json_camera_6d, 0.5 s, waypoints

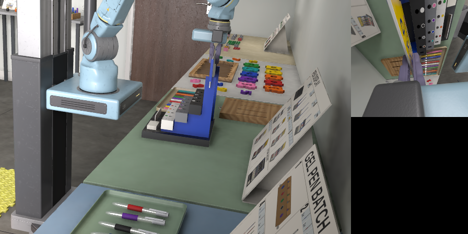R 123 -178 1350, -9 95 31, -98 -14 12, 7. Base. Camera 494, 9 -94 -31
{"arm": {"position": [0.123, -0.178, 1.350], "rotation": [-0.158, 0.292, -0.943, -0.983, -0.138, 0.122], "gripper": 0.007}, "base": [0.000, 0.000, 0.000]}

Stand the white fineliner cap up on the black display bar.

{"arm": {"position": [0.125, -0.179, 1.349], "rotation": [-0.158, 0.291, -0.944, -0.983, -0.138, 0.122], "gripper": 0.012}, "base": [0.000, -0.001, 0.000]}
